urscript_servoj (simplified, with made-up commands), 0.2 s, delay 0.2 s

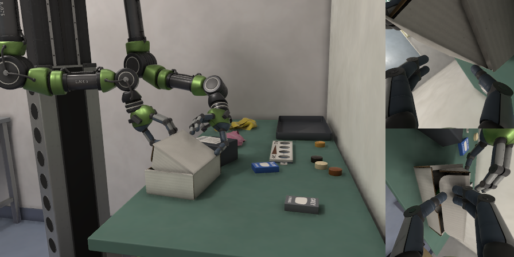R joints -50 -10 99 -6 -77 26, 411 77 118, 73 33 -59, 54 25 81, 9, tips 0 -14 144, 12 13 146, -12 12 145. L joints 12 -3 85 33 -57 -119, 518 130 119, 28 -88 -39, 47 48 -74, 81, tips 0 50 146, 12 -47 147, -12 -48 147. Torso joints 781. Base. Camera 1206 -639 374, -68 70 -20, 72 69 -4
right: servoj([-0.8644, -0.1682, 1.7321, -0.1047, -1.3502, 0.4457])
right: rq_move(236)
right: set_thumb([0.000, -0.014, 0.144])
right: set_index([0.012, 0.013, 0.146])
right: set_middle([-0.012, 0.012, 0.145])
left: servoj([0.2059, -0.0550, 1.4759, 0.5844, -1.0012, -2.0781])
left: rq_move(92)
left: set_thumb([0.000, 0.050, 0.146])
left: set_index([0.012, -0.047, 0.147])
left: set_middle([-0.012, -0.048, 0.147])
set_torso([0.781])
set_base([0.000, 0.000, 0.0000])

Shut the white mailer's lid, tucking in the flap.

right: servoj([-0.8504, -0.1489, 1.7203, -0.1010, -1.3522, 0.4270])
right: rq_move(224)
right: set_index([0.012, 0.014, 0.146])
right: set_middle([-0.012, 0.024, 0.149])
left: servoj([0.2038, -0.0505, 1.4507, 0.5788, -1.0182, -2.0648])
left: rq_move(73)
left: set_thumb([0.000, 0.060, 0.145])
left: set_index([0.012, -0.048, 0.147])
set_base([0.000, 0.000, -0.0007])
